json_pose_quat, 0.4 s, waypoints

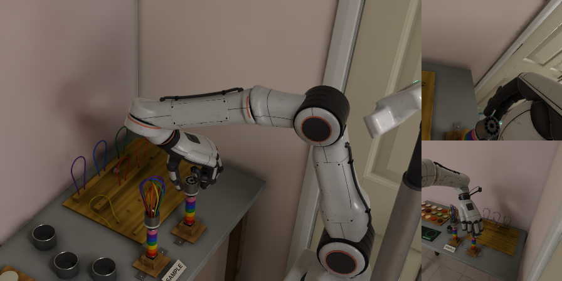R 496 -29 178, 0 1 -100, -61 -80 -1, 42, tips 21 35 176, 34 98 178, 9 98 178, -14 57 93, -30 56 84. Base. Camera -148 1135 1395, 36 -69 -63, -86 -50 6
{"arm": {"position": [0.496, -0.029, 0.178], "rotation": [0.005, -0.948, 0.319, 0.001], "gripper": 0.042, "thumb": [0.021, 0.035, 0.176], "index": [0.034, 0.098, 0.178], "middle": [0.009, 0.098, 0.178], "ring": [-0.014, 0.057, 0.093], "little": [-0.030, 0.056, 0.084]}, "base": [0.000, 0.000, 0.000]}

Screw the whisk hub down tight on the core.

{"arm": {"position": [0.496, -0.028, 0.180], "rotation": [0.001, -0.995, -0.102, -0.002], "thumb": [0.022, 0.035, 0.176], "ring": [-0.014, 0.057, 0.094], "little": [-0.030, 0.055, 0.084]}}
